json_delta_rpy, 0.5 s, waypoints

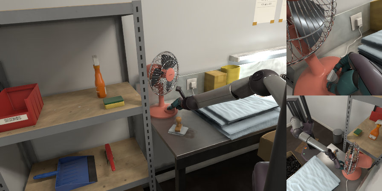R 614 612 851, 4 81 -59, 100 -2 4, 14, tips 15 27 124, 15 66 125, 7 44 70, -10 40 62, -21 39 56. Camera -401 252 1382, 82 44 -38, 44 -89 -8

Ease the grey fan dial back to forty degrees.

{"arm": {"position": {"x": -0.4, "y": 0.5, "z": -1.0}, "rotation": {"roll": 0.3, "pitch": 0.3, "yaw": -16.5}, "grip": 0.00, "thumb": {"thumb_x": 0.8, "thumb_y": 11.3, "thumb_z": -2.7}, "index": {"index_x": 1.8, "index_y": -12.7, "index_z": -3.5}, "middle": {"middle_x": 0.1, "middle_y": 0.1, "middle_z": -5.9}, "ring": {"ring_x": -0.1, "ring_y": 1.1, "ring_z": -5.6}, "little": {"little_x": -0.5, "little_y": 1.3, "little_z": -4.2}}}
